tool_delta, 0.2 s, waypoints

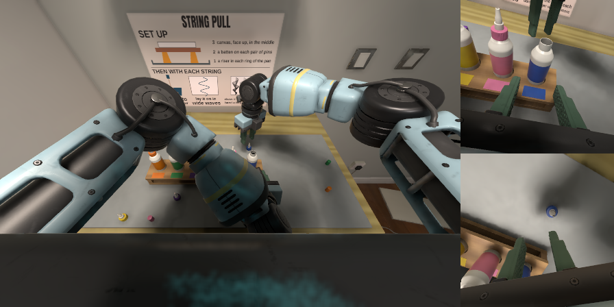R 70 440 443, -1 100 -2, 79 2 62, 35. L 79 441 274, -1 46 89, 100 1 0, 51. Base. Head 0 50. Camera 1409, 0 77 64, 100 0 0

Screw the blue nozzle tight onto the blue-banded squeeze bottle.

R508519521500501458500 L500500500 B500500500
